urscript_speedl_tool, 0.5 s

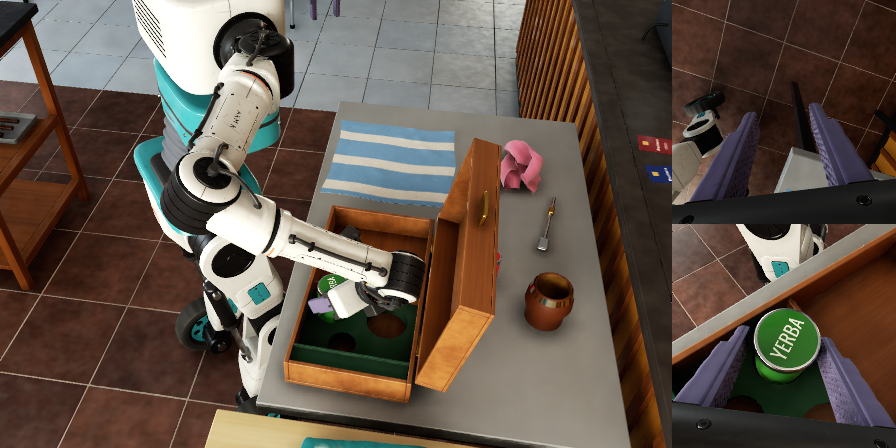R 0 902 757, -37 77 52, 81 -1 59, 67. L -25 794 1608, 0 100 0, 95 0 31, 50. Base. Camera 973, 0 69 72, 100 0 0

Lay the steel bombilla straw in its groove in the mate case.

speedl(in_tool([0.082, 0.048, -0.079, -0.06, -0.08, 0.09]), a=5) # right
rq_move(121) # right
speedl(in_tool([0.000, 0.000, 0.000, 0.00, 0.00, 0.00]), a=5) # left
rq_move(155) # left
set_base([0.000, 0.000, 0.000])
